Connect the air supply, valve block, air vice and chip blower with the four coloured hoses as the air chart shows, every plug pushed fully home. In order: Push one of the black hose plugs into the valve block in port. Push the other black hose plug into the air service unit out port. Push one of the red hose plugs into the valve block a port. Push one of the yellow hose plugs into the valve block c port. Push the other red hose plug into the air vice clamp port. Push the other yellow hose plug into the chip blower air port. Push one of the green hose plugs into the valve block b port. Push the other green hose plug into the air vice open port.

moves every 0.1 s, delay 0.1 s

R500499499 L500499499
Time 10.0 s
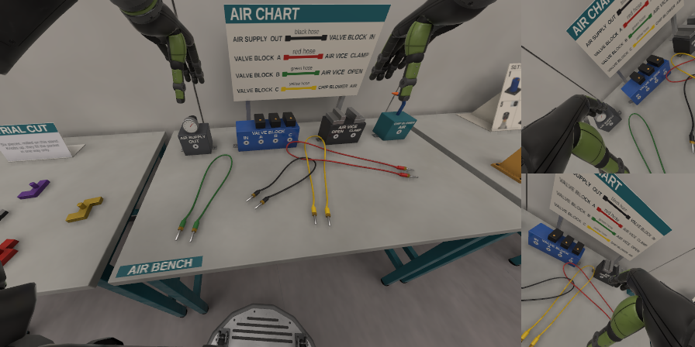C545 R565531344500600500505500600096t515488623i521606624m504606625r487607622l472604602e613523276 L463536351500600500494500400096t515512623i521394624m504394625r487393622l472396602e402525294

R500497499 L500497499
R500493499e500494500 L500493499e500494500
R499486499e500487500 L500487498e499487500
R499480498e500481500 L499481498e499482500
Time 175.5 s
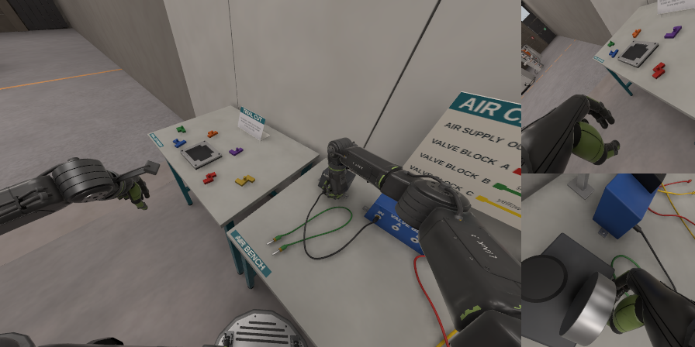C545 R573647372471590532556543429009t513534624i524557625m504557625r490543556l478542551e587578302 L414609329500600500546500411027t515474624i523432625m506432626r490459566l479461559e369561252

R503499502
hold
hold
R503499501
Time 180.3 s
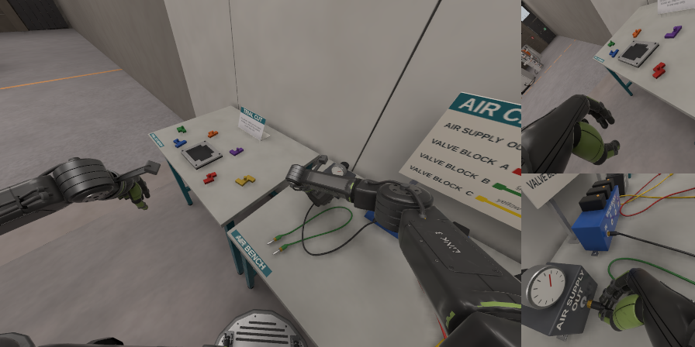C545 R570648370537568563564531429004t514534625i524556625m507550625r490540566l479539559e578582305 L414609329500600500546500411027t515474624i523432625m506432626r490459566l479461559e370561254

R515498512t502513497i499496499m499497498l500501498
R517498513t502513496m500496498r500501498
R518498514502501498500t503514496i499495498m500495498r500500498l500500498
R518499514t503514496m500494498
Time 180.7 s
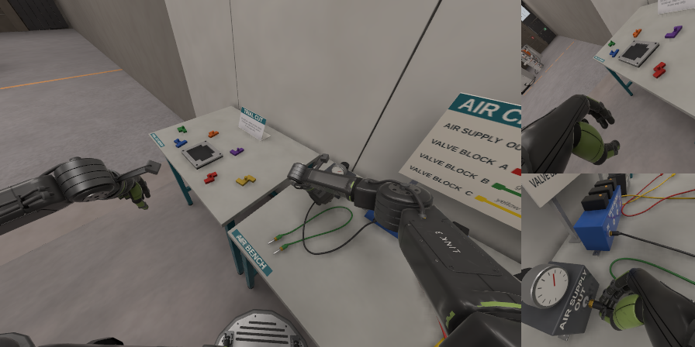C545 R573647373537567564564531430003t514536625i524556625m506552625r490541563l479540557e578582306 L415609329500600500546500411027t515474624i523432625m506432626r490459566l479461559e371562255

Rt503515495i499494498m500493497
R512499508t503516495i499493498m500492497r500500499
R512499508t503517494
Rt503518493i498492497m499491496l501500499
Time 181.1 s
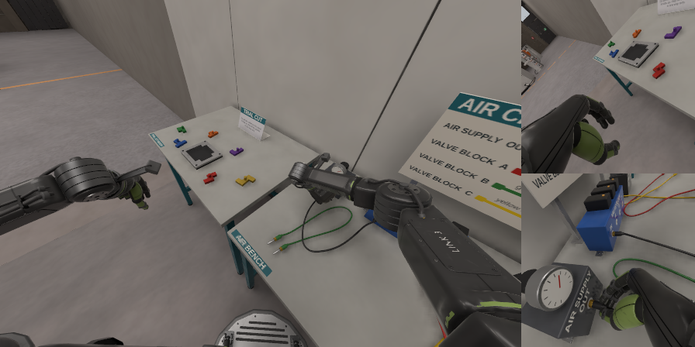C545 R573648373537568564564531430002t514537624i524555625m506553625r490540562l478540556e578582306 L415609329500600501546500411027t515474624i523432625m506432626r490459566l479461559e371562254

L505499502500501500500
R509499506t503512496i499497498m500497498l501500500 L522500505499508500500
R506499503t502499499i500506500m501508501r500500502l500500502 L541500508499515500500
R504500501t502490500i501512500m501515501l500499503 L549500509499517500500
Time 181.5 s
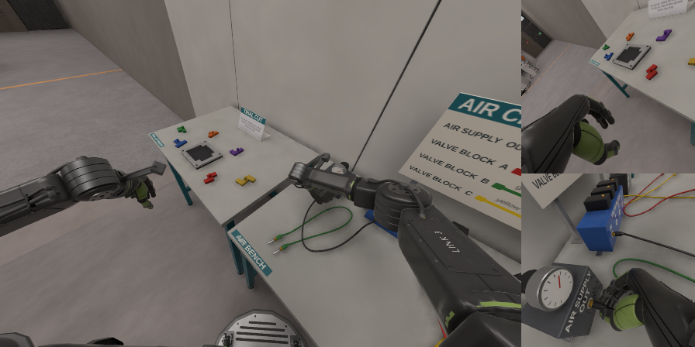C545 R573648373538567564564531430003t514537624i524557625m506554624r490540562l479540556e578582305 L423609331500600500535499406027t515474624i523432625m506432626r490459566l479461559e372565260

R502499499t501487500i501512500m500515501 L549499508500518500500
R498498496t502487501i500509501r500500502l500500502 L548499504500518500500
R496493494t500494500i499503500m500503500l500500503 L548499500500518500500
R492482490t500499500i499500500r500500502 L548499497500518499500e519511530
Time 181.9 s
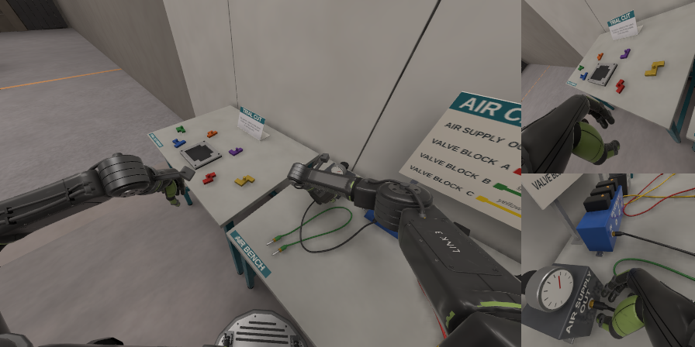C545 R571647371538566564564531430030t515524624i524569626m506568625r491540565l479539559e577581304 L444609332500600499508499400027t515474624i523432625m506432626r490459566l479461559e378572273

R489473487 L548499495499517499500e520508530
R493471485498497501500 L549501493499518500500
R499476485496492501500t500501500l500500499 L549505492499518500500
R505481486495488500500 L549511491500518500500
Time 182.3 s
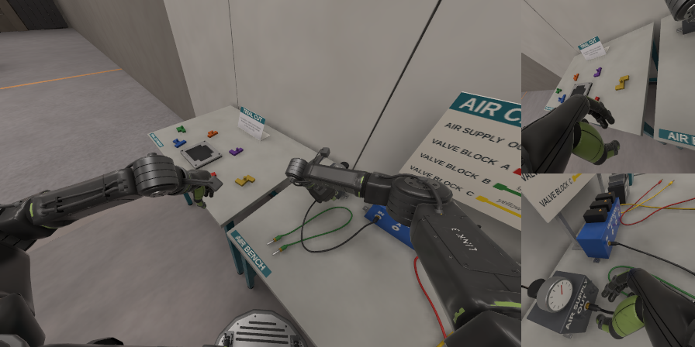C545 R568635365534569565568530433028t515525624i524568625m506568625r490540566l479539561e585575303 L465611330499600497481497402027t515474624i523432625m506432626r490459566l479461559e388577286

R510486486493485500500 L546517490500517500500
R512487486492483501500 L543523489499517500500
R512487486492483501500 L540528488499516500500
R511488487492483501500 L537531488500516500500e521518509
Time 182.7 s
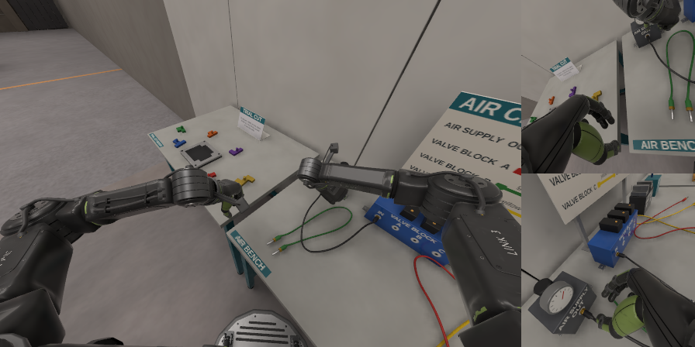C545 R572630359517576563583524449028t515525624i524568625m506568625r490540566l479539560e597569298 L484621326498600496456496410027t515474624i523432625m506432626r490459566l479461559e399585294

R511488487493483501500 L536533488500516499500e521518507
R512488487493483501500 L535534489500515499500e521519505
R512488487492483501500 L532532489500514500500
R511489487492483500500 L519519493500508500500
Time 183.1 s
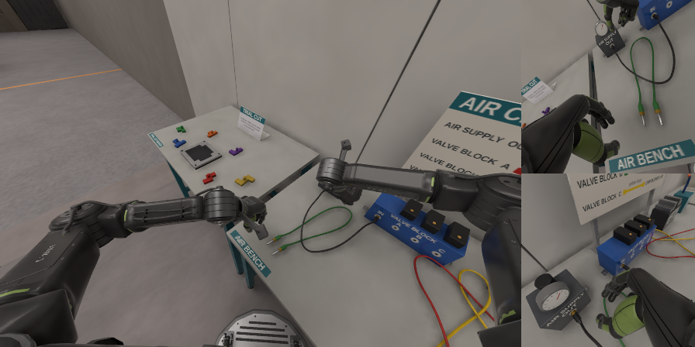C545 R576625354500583556593520470028t515525624i524568625m506568625r490540566l479539560e609563291 L500636321497600497436495423027t515474624i523432625m506432626r490459566l479461559e409593297

R511490486492483500500
R510489486493483498500
R510488486493483497500
R510489487493483497500
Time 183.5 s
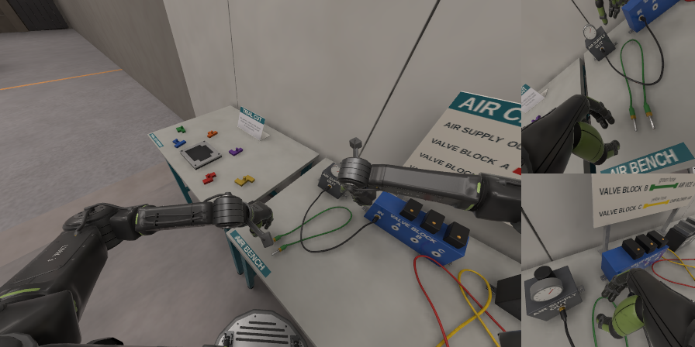C545 R581621348489589544599516493028t515525624i524568625m506568625r490540566l479539560e617558282 L501637321497600497435495424027t515474624i523432625m506432626r490459566l479461559e410594297

R511490487494483496500e514489481 Le500500500
R511491486494483496500
R510490486493483496500
R510491487493483496500
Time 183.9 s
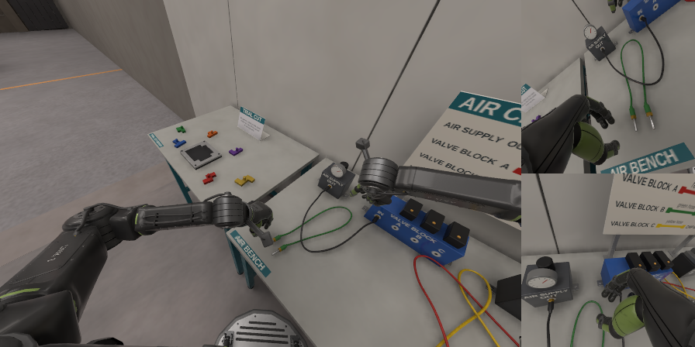C545 R585618342484594531598510518028t515525624i524568625m506568625r490540566l479539560e624554273 L501637321497600497435495424027t515474624i523432625m506432626r490459566l479461559e410594297

R510491487493483496500
R510492486494483496500
R509492486495483495500
R509492485495483494500
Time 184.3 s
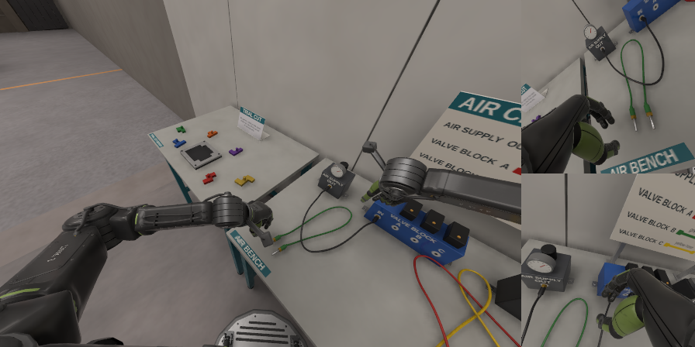C545 R590615335484597518590507543028t515525624i524568625m506568625r490540566l479539560e629553263 L501637321497600497435495424027t515474624i523432625m506432626r490459566l479461559e410594297

R510492485496483493500
R510493485496483493500
R509494485496483493500
R509494485497483493500
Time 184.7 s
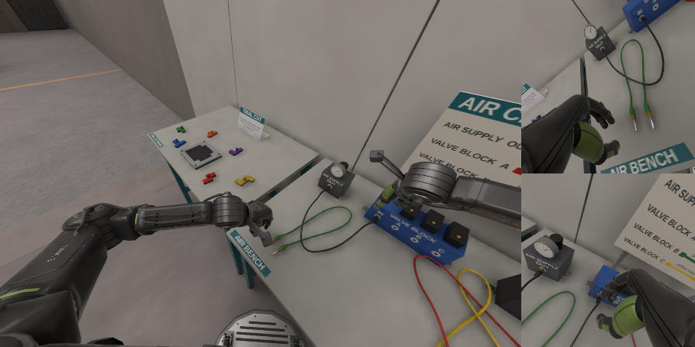C545 R595612329491599508576502564028t515525624i524568625m506568625r490540566l479539560e632554253 L501637321497600497435495424027t515474624i523432625m506432626r490459566l479461559e409594297

R509494485497483494500
R510493485496483494500
R509494485496484493500
R504496491498490496500
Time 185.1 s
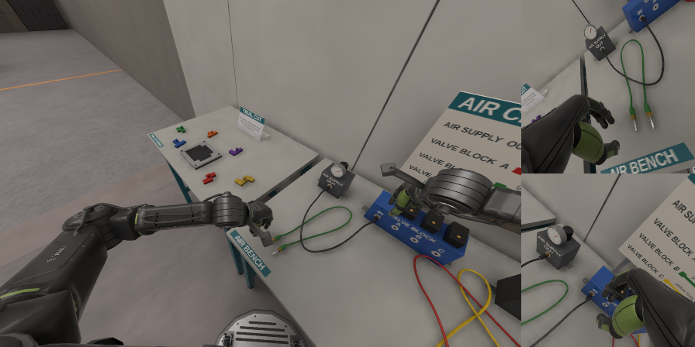C545 R600610322500600502558499582028t515525624i524568625m506568625r490540566l479539560e635555241 L501637321497600497435495424027t515474624i523432625m506432626r490459566l479461559e409594297

R501498497
hold
R499499499500500500500
hold
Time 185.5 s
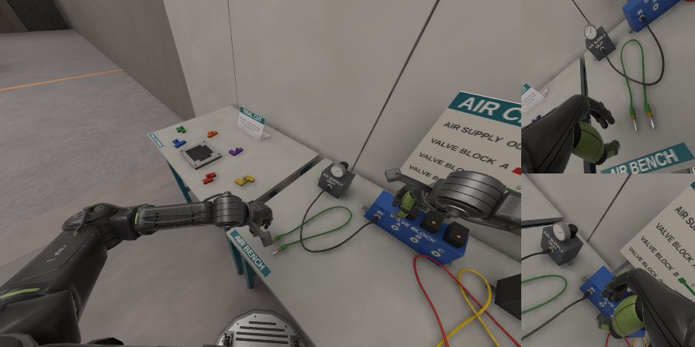C545 R601610322500600501555499584028t515525624i524568625m506568625r490540566l479539560e635556240 L501637321497600496435495424027t515474624i523432625m506432626r490459566l479461559e409594297

hold
R498498499 L499499499
R497498499 L498499499
hold
hold
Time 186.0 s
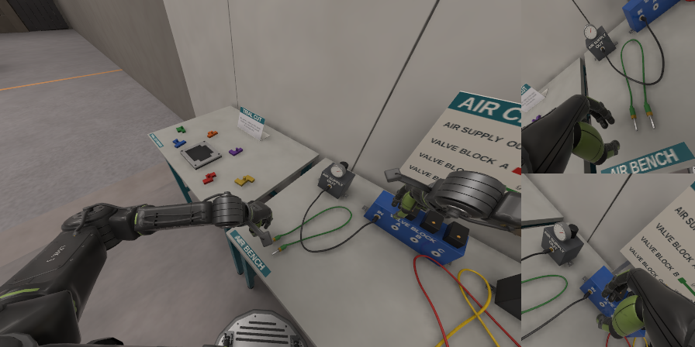C545 R600610322500600501555499583028t515525624i524568625m506568625r490540566l479539560e635556240 L501637321497600497435495424027t515474624i523432625m506432626r490459566l479461559e409594297

hold
B500499498
B499498493
B497496485
B496494477
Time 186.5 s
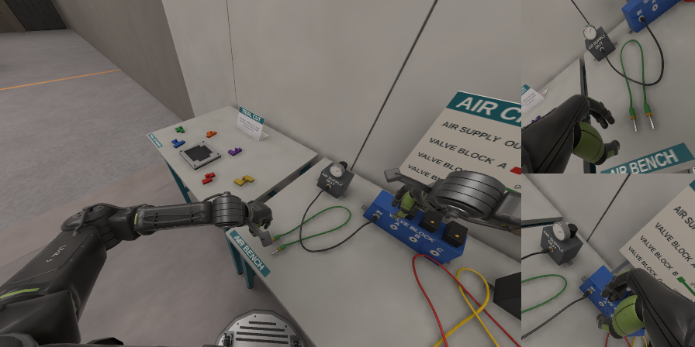C545 R600610322501600501555499583028t515525624i524568625m506568625r490540566l479539560e636555238 L501637321497600496435495424027t515474624i523432625m506432626r490459566l479461559e410594297

L500499498 B495492470
B493490463
B491488455
B491487448
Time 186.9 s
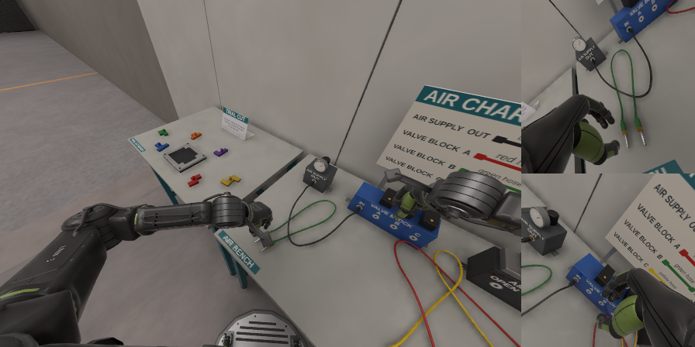C545 R600610321501600501555499583028t515525624i524568625m506568625r490540566l479539560e636556236 L501638321497600496435495424027t515474624i523432625m506432626r490459566l479461559e412594298

B490485443
B488484438
B487483434
R499498498 B487482429
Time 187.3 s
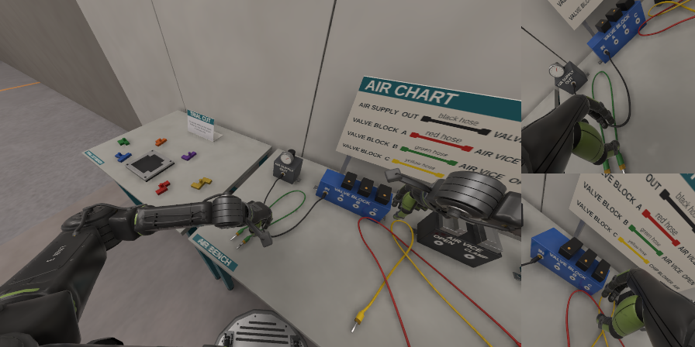C545 R600610321500600501555499583028t515525624i524568625m506568625r490540566l479539560e636556235 L501638321497600496435495424027t515474624i523432625m506432626r490459566l479461559e412594298

B486480424
B485480423
B485479420
B485479419
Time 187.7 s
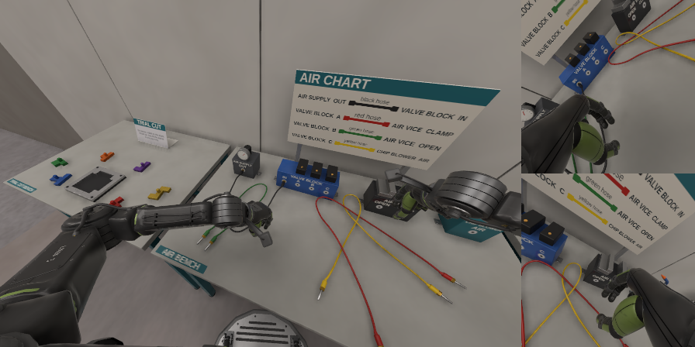C545 R600610321500600501555499583028t515525624i524568625m506568625r490540566l479539560e636556235 L501638321497600496435495424027t515474624i523432625m506432626r490459566l479461559e413594299

B484479418
B484479419
B485480420
L499499499 B486480423
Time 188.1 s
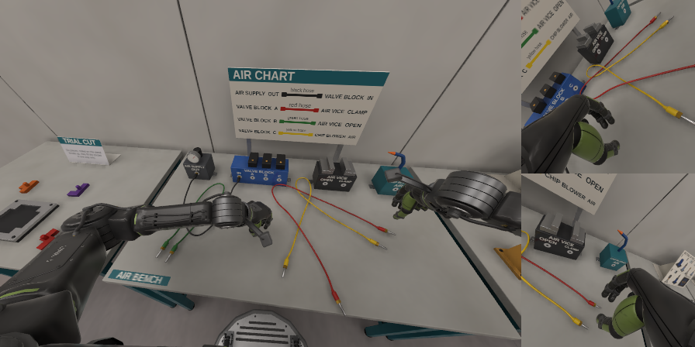C545 R600610321500600501555499583028t515525624i524568625m506568625r490540566l479539560e636556235 L500637321497600497435495424027t515474624i523432625m506432626r490459566l479461559e412594299

B486481425
B486481427
B487482431
B488484437
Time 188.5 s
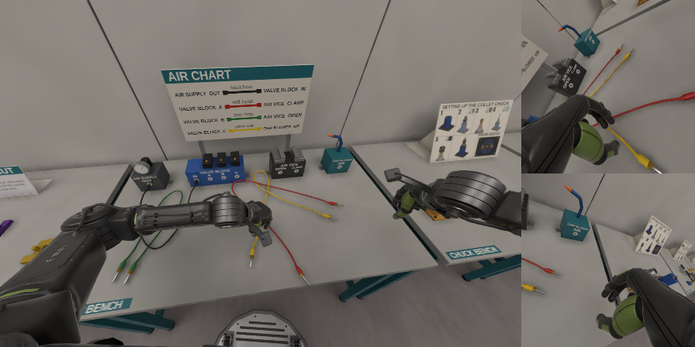C545 R600610322500600501555499583028t515525624i524568625m506568625r490540566l479539560e636555236 L501638321497600496435495424027t515474624i523432625m506432626r490459566l479461559e412594298

B489485441
B490486447
B492487453
B493489459
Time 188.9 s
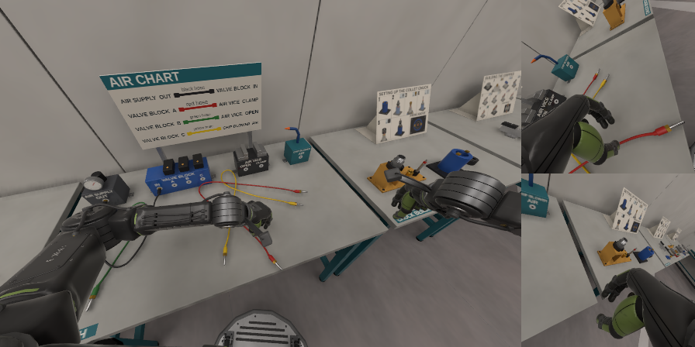C545 R600610322500600501555499583028t515525624i524568625m506568625r490540566l479539560e635555238 L500638321497600497435495424027t515474624i523432625m506432626r490459566l479461559e411594298

B494492467
B495494475
B497495482
B499497490
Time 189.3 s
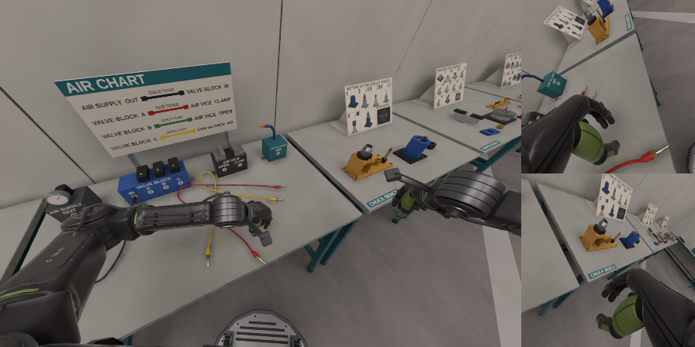C545 R600610322500600501555499583028t515525624i524568625m506568625r490540566l479539560e635555240 L500638321497600497435495424027t515474624i523432625m506432626r490459566l479461559e409594297

hold
hold
hold
hold
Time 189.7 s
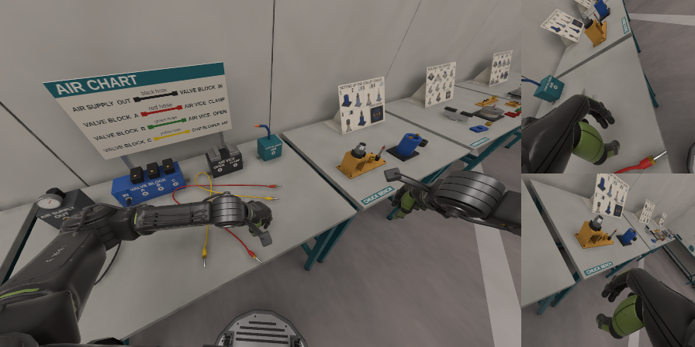C545 R600610322500600501555499583028t515525624i524568625m506568625r490540566l479539560e635555240 L501638321497600496435495424027t515474624i523432625m506432626r490459566l479461559e409594297

hold
hold
hold
hold
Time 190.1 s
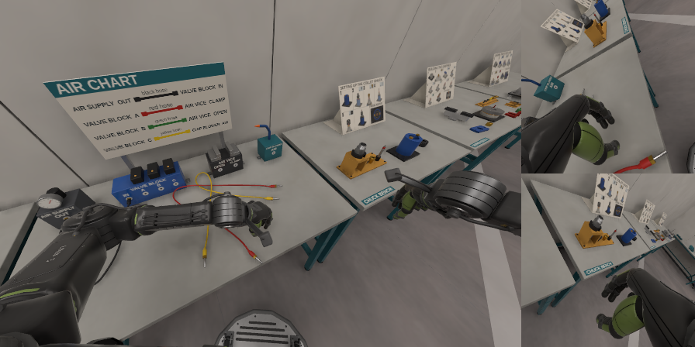C545 R600610322500600501555499583028t515525624i524568625m506568625r490540566l479539560e635556240 L501638321497600497435495424027t515474624i523432625m506432626r490459566l479461559e409594297

L494510488
L489522477
L487526472
L487525474
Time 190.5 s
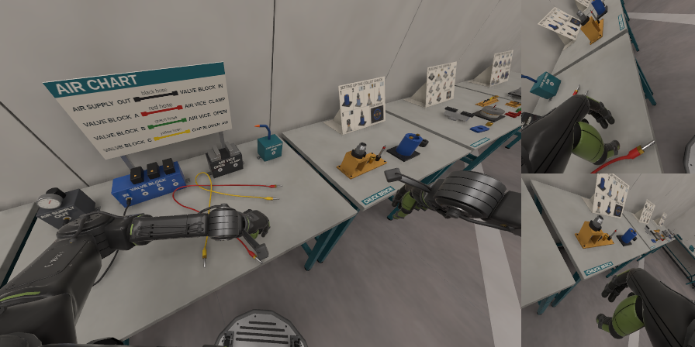C545 R600610322500600501555499583028t515525624i524568625m506568625r490540566l479539560e635555240 L497645314497600497435495424027t515474624i523432625m506432626r490459566l479461559e405598291

L491525481
L496523490
L498517496
L499511498
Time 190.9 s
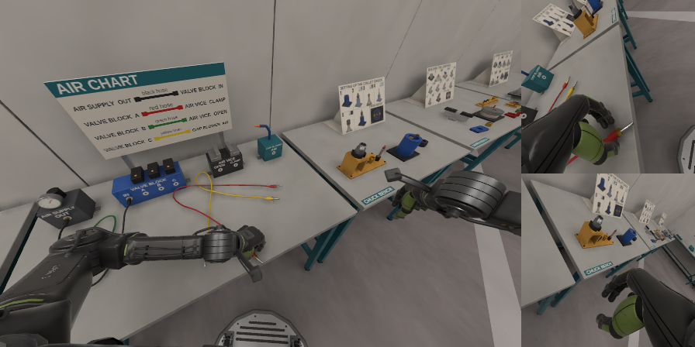C545 R600610322500600501555499583028t515525624i524568625m506568625r490540566l479539560e635556240 L495655309497600497435495424027t515474624i523432625m506432626r490459566l479461559e403603286

L499505499
hold
L498501499500500500500
hold
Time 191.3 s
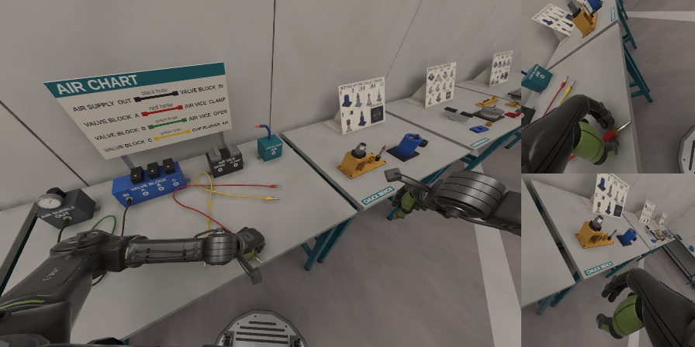C545 R600610322500600501555499583028t515525624i524568625m506568625r490540566l479539560e635556241 L495656309498600497435496424027t515474624i523433625m506432625r490459566l479461559e403603285

Lt500496500i500504500m500505500
hold
L498502499t500496500i500504500m500505500
Lt500496500i500505500m500505500
L498501498m500505500
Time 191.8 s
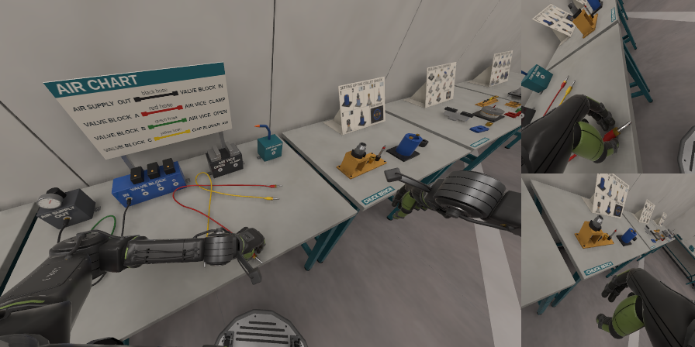C545 R600610322500600501555499583028t515525624i524568625m506568625r490540566l479539560e635555240 L495656309498600497435497424019t515470624i523436625m506437625r490459566l479461559e403603285

Lt500496500i500505500m500505500
Lt500496500i500505500m500505500
Lt500501500i500505500m500501500
Li500506500
